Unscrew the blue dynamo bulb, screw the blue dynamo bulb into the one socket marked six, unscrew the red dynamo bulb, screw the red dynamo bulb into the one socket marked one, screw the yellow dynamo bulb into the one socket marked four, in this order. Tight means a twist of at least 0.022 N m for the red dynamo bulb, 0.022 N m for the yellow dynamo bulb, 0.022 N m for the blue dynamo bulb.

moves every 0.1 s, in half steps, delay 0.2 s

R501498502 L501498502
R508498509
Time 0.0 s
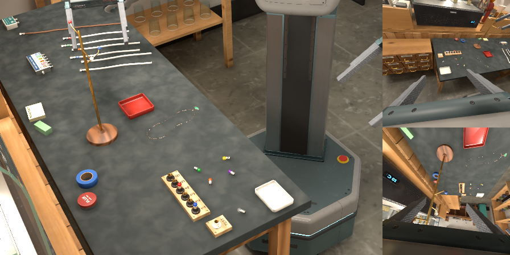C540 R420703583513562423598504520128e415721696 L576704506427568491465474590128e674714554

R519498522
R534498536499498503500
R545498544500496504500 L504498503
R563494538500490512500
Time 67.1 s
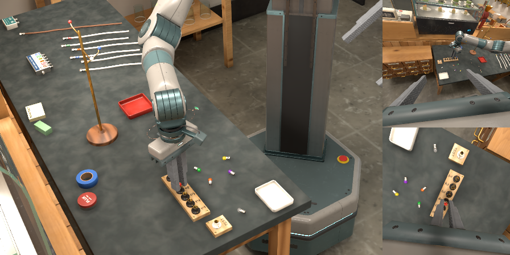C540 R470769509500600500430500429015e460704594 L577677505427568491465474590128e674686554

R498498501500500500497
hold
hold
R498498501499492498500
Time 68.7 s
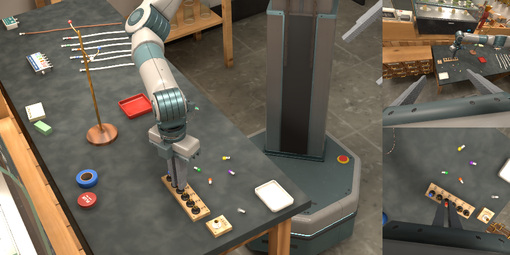C540 R470768510500600501584501446010e453696593 L577677506427568491465474590128e674686554

R497498499499360498500e496482493
R497498499498360501500
R497498499498360501500
R499498498497360499500
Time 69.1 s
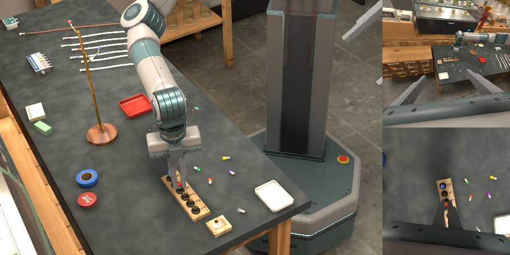C540 R470768510500600501596500527010e450692592 L577677506427568491465474590128e674686554

R499498498499360498500
R499498498500360500500
R499498498498360501500
R499498498498360501500
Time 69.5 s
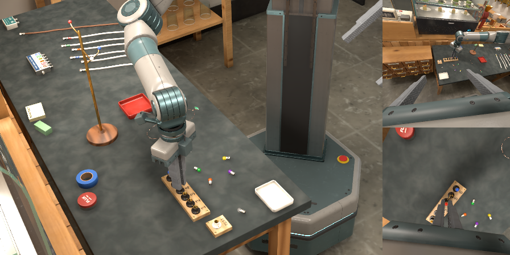C540 R470768510500600500545500589010e449688591 L577677506427568491465474590128e674686554

R499498498499360498500
R498498501499360498500
R498498501499360498500
R498498501498368501500e502492495
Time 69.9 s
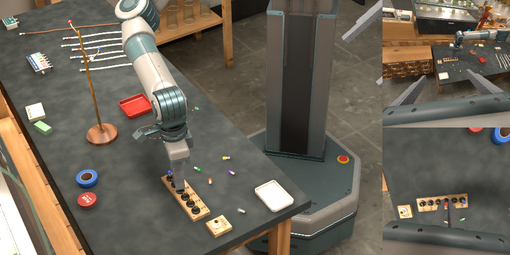C540 R470768510500600501463500593010e447685590 L577677506427568491465474590128e674686554

R498498501498406501500
hold
hold
hold
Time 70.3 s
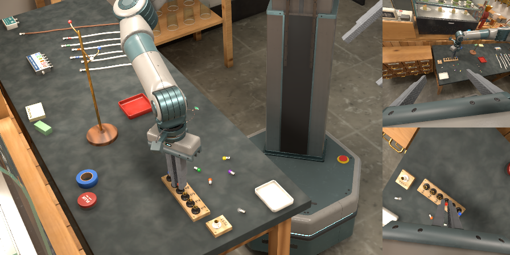C540 R470768509500600500412500548010e447683590 L577677506427568491465474590128e674686554

hold
R498498501500502500510
R498498501500510500508
R498498501498548501500
R499498503498588501500
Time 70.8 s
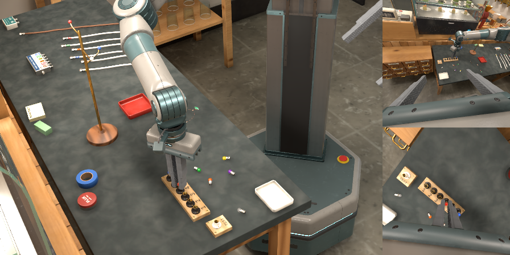C540 R470768509500600500411500546011e447683590 L577677506427568491465474590128e674686554

R499498503500620500500
R499498503500632500500
R499498503500638500500
R499500503500638500500
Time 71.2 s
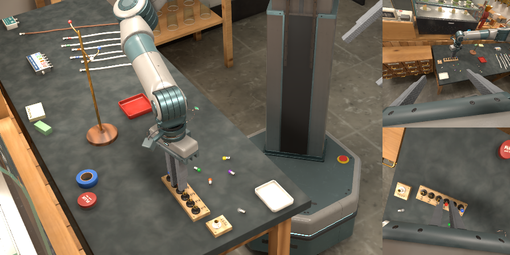C540 R470768509500600500438500578018e447684590 L577677506427568491465474590128e674686554

R501498502500638500500e515520503
R499498503500638500500
R502498503498640501500
R500500504498640501500
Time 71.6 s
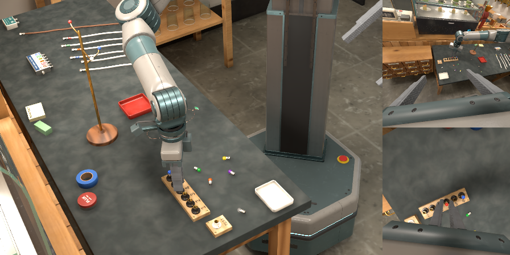C540 R470768509500600500516500599018e448686591 L577677506427568491465474590128e674686554

R501498502500638500500
R499498503500638500500
R499498503500638500500e521524500
R499498503500638500500
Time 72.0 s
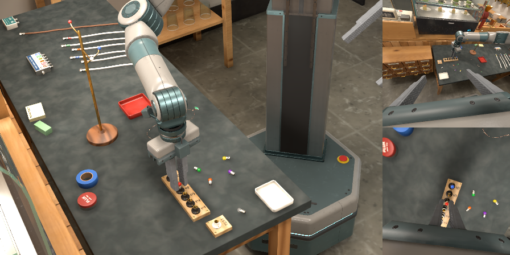C540 R470768509500600500584500554018e449690592 L577677506427568491465474590128e674686554

R499498503500638500500
R499500503501638502500
R501498502501640502500
R499498503501640502500
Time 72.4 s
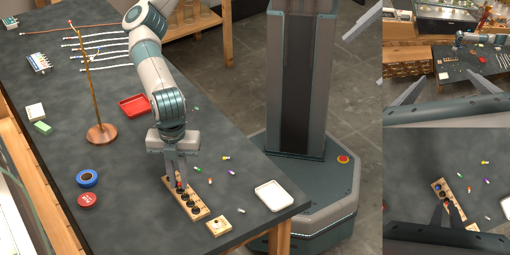C540 R470768509501600500597500474018e452694593 L577677506427568491465474590128e674686554

R499498503498640501500
R499498503498638501500e524526502
R500498504500638500500
R501498502500638500500
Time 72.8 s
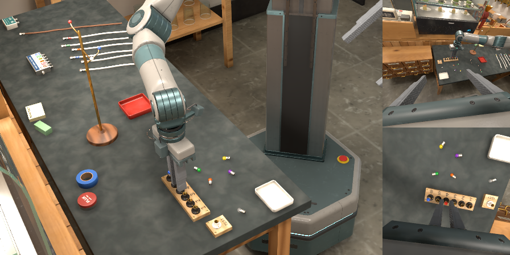C540 R470768509500600500545500411018e454697593 L577677505427568491465474590128e674686554

R499500503501638502500
R499500503501630502500
R499498503500592500500
R499498503500548500500
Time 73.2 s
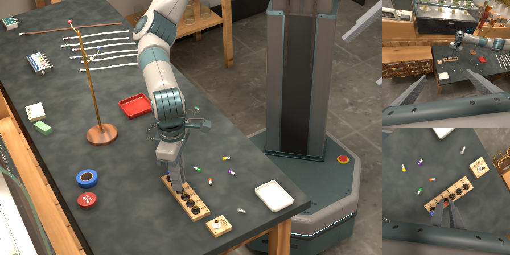C540 R470768509501600500464500407018e458702594 L577677506427568491465474590128e674686554

hold
hold
hold
R499498503500500500497
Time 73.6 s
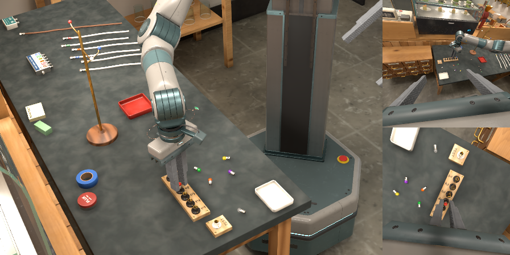C540 R470768509500600500430500429018e460704594 L577677506427568491465474590128e674686554

hold
R499498503500500500497
hold
R498498501500500500497
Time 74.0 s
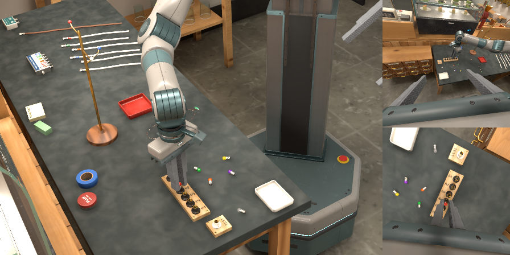C540 R470768509500600500430500429015e460704594 L577677506427568491465474590128e674686554

hold
R498498501498492501500
R498498501498454501497
R498498501497408499500
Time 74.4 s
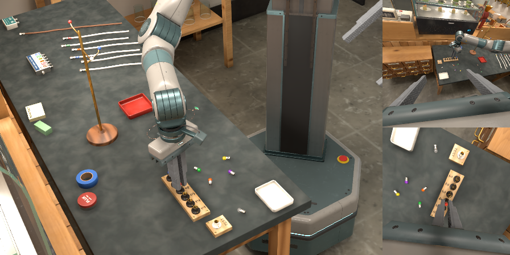C540 R470768509500600501430501429010e460703594 L577677506427568491465474590128e674686554

R498498501499376498500
R497498502500364500500e483476491
R496498500500362500500
R496498500498360501500
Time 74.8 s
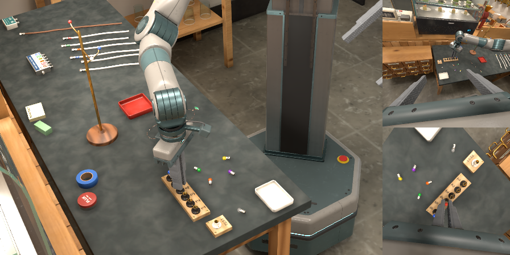C540 R470768510501600500466501406010e458701594 L577677506427568491465474590128e674686554

R496498500497360499500
R496498500497360499500
R497498499498360501500
R497498499498360501500
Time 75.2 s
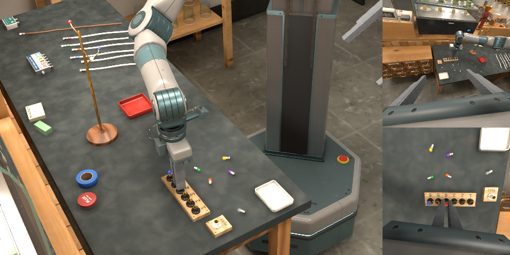C540 R470768510500600501546501411010e454697593 L577677506427568491465474590128e674686554

R497498499498360501500e493480492
R497498499499360498500
R497498499499360498500
R497498499497360499500
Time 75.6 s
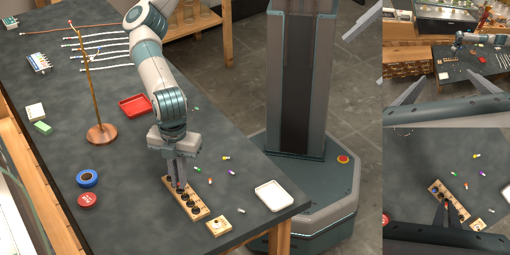C540 R470768510500600501597501475010e451693592 L577677506427568491465474590128e674686554

R497498499497360499500
R499498498497360499500
R499498498498360501500
R499498498498360501500
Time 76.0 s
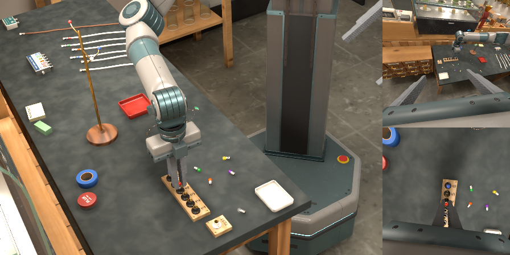C540 R470768510500600501584500555010e449690592 L577677506427568491465474590128e674686554

R499498498498360501500e501486493
R499498498499360498500
R499498498499360498500
R500498500500360500500
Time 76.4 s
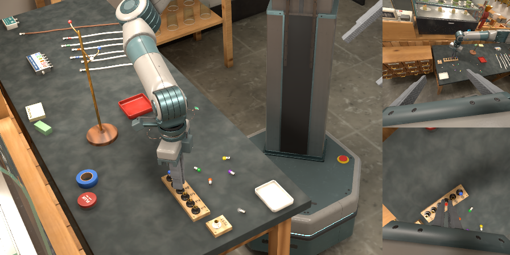C540 R470768510500600500515500599010e448686591 L577677506427568491465474590128e674686554

R500498500498360501500
R500498500498366501500
R498498501497406499500
R498498501499450498500
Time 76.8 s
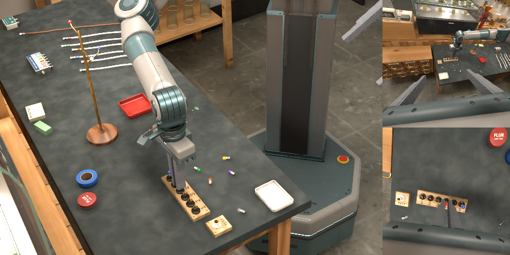C540 R470768509500600500437500578010e447683590 L577677506427568491465474590128e674686554

hold
hold
hold
R498498501498502501509
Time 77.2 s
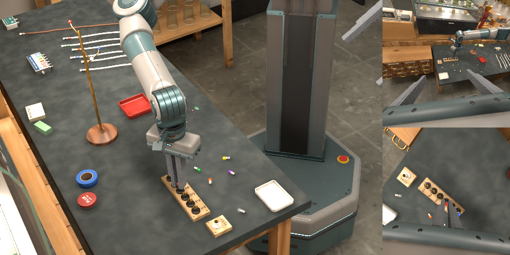C540 R470768509501600500411500546010e446682590 L577677506427568491465474590128e674686554

R498498501498512501500
R498498501498548501500
R499498503500588500500
R499498503500618500500e512520500
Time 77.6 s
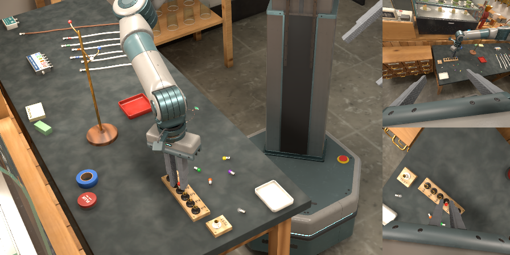C540 R470768509500600500412500547019e446682590 L577677506427568491465474590128e674686554

R499498503500632500500
R500498504500638500500
R499498503500640500500
R499498503500638500500
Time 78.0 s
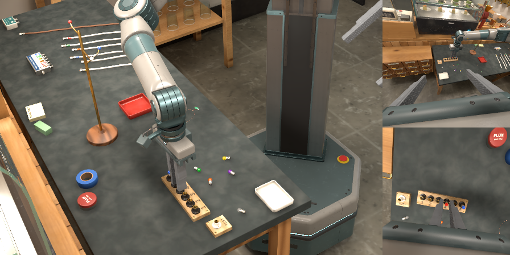C540 R470768509500600500455500589019e447684590 L577677506427568491465474590128e674686554

R499498503500638500500
R502498503500638500500
R502500503498638501500
R501500502500638500500e519524501
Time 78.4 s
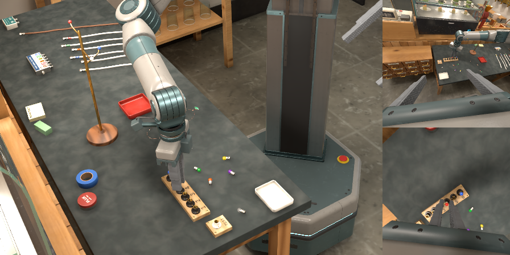C540 R470768509500600500536500593019e448687591 L577677506427568491465474590128e674686554

R499498503501640502500
R499498503500640500500
R499498503501638502500
R499498503498638501500
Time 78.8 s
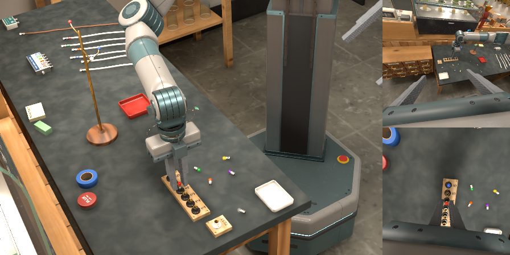C540 R470768509500600500593500536019e450690592 L577677506427568491465474590128e674686554

R499498503500638500500
R499498503500638500500
R501498502500638500500e527524499
R500500504501638502500
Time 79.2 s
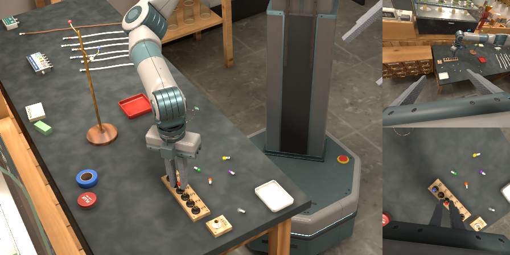C540 R470768509500600500589500454019e451694593 L577677506427568491465474590128e674686554

R499498503501640502500
R499498503501640502500
R501498502500638500500
R499498503500638500500
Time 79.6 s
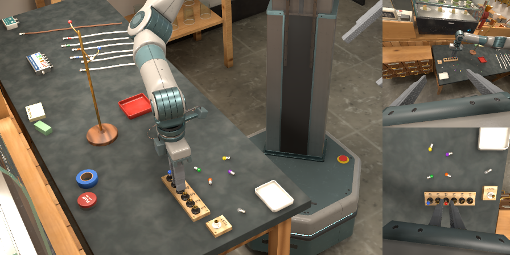C540 R470768509501600501526500403019e455698593 L577677506427568491465474590128e674686554

R499498503500630500500
R499498503501592502500
R499500503501548502500
hold
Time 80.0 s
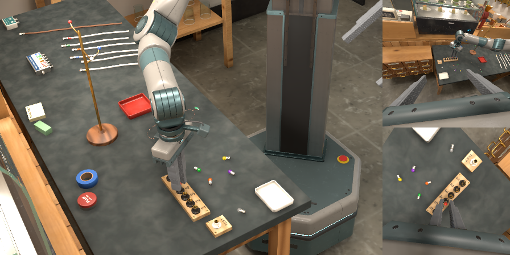C540 R470768509501600500446500416019e458702594 L577677506427568491465474590128e674686554

R499498503
hold
R499498503500500500497
R499498503
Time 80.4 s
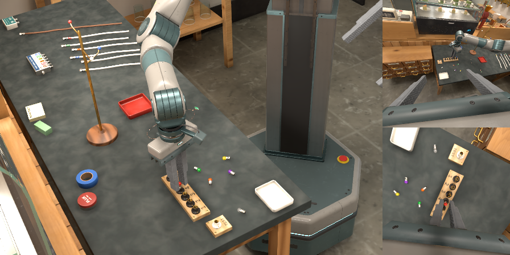C540 R470768509500600500430500429019e459703594 L577677505427568491465474590128e674686554

R499498503500500500497
hold
R498496501498500501497
hold
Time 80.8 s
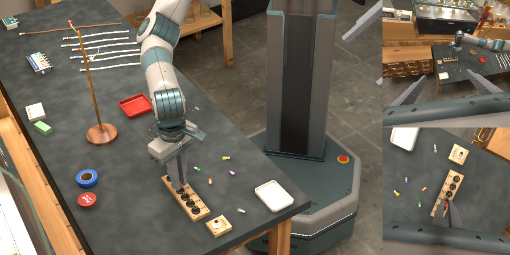C540 R470768509500600501430501429013e459703594 L577677506427568491465474590128e674686554

R498496501498500501497
hold
R498496501499492498500e506500494
R498496501499454498500e501494493
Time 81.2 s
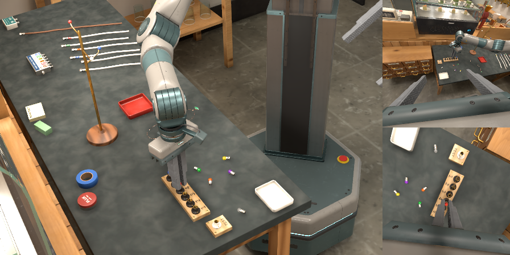C540 R470768509500600500430500429010e459703594 L577677506427568491465474590128e674686554

R498496501500410500500
R498496501498376501500
R498496501498364501500
R497496499499360498500
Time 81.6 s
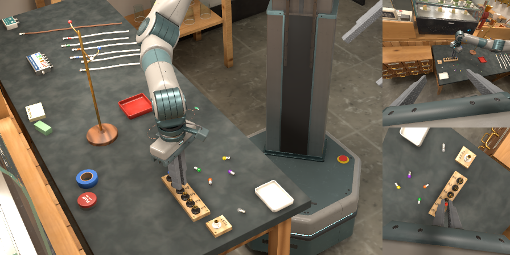C540 R470768510500600501448501415010e459702594 L577677506427568491465474590128e674686554

R497496499500360500500
R497496499500360500500
R497496499497360499500
R497496499497360499500
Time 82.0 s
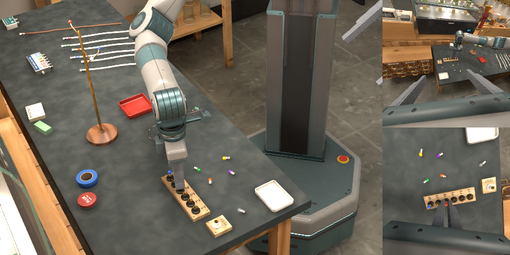C540 R470768510500600501527501404010e455698593 L577677506427568491465474590128e674686554

R497496499497360499500e491480491
R497496499498362501500
R497496499498362501500
R497496499499360498500
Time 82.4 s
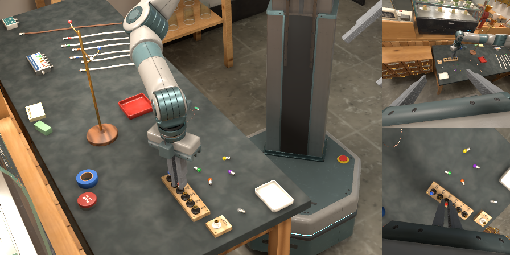C540 R470768510500600501590500456010e452694592 L577677506427568491465474590128e674686554

R497496499499360498500
R497496499499360498500
R499496498498360501500
R499496498498360501500
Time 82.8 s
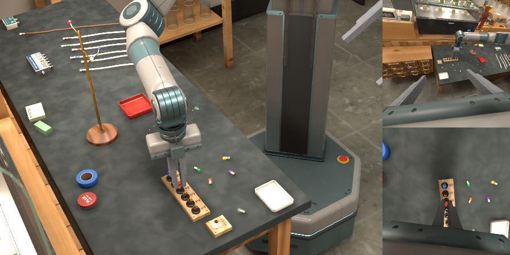C540 R470768510500600501593500537010e450690592 L577677506427568491465474590128e674686554

R499496498498360501500
R499496498499360498500e501488493
R499496498499360498500
R499496498499360498500
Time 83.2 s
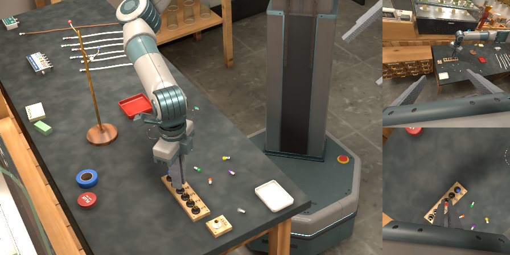C540 R470768510499600501535500594010e448686591 L577677506427568491465474590128e674686554

R500496500498360501500
R500496500498360501500
R500496500497368499500
R498496501499408498500
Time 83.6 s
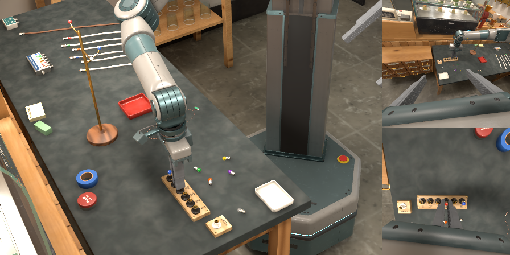C540 R470768510500600501454500589010e447684590 L577677506427568491465474590128e674686554

R498496501500452500500
hold
R498498501498496501500
hold
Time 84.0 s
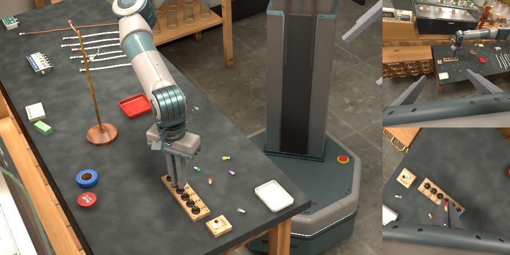C540 R470768509500600500412500547010e446682590 L577677506427568491465474590128e674686554

hold
R498498501500502500509
R498498501500512500500
R498498501500548500500
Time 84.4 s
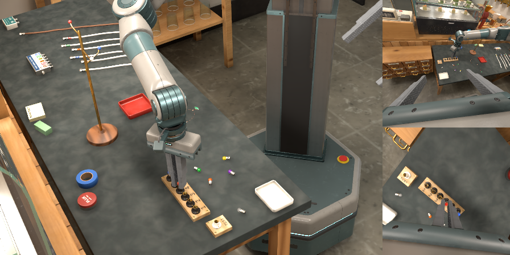C540 R470768509500600500411500545010e446682590 L577677506427568491465474590128e674686554

R499498503500590500500
R499498503498620501500
R499498503498634501500
R500498504500638500500e514522501
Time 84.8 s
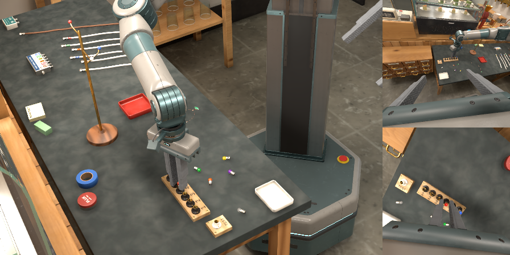C540 R470768509500600500424500565019e446682590 L577677505427568491465474590128e674686554

R499496503500638500500
R499498503500638500500
R499498503500638500500
R501498502498638501500
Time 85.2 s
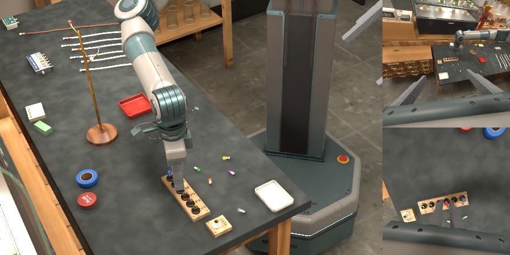C540 R470767509500600500495500600019e447685591 L577677506427568491465474590128e674686554

R501498502498638501500
R502500503500640500500
R499498503500640500500
R499498503500640500500e519524501
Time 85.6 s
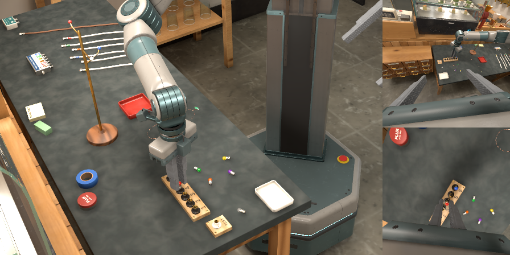C540 R470767509500600500571500571019e449688591 L577677506427568491465474590128e674686554

R499498503500638500500
R499498503500638500500
R499498503500638500500
R499498503501638502500
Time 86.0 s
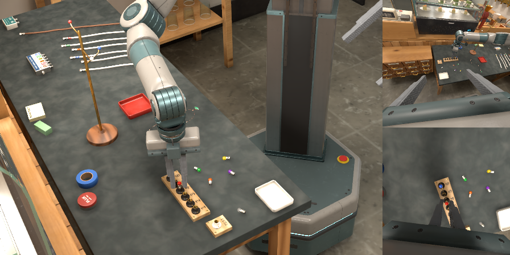C540 R470767509500600500600500494019e451692592 L577677506427568491465474590128e674686554

R501498502501638502500
R502498503501638502500
R499500503499638503500e526528501
R499498503498638501500
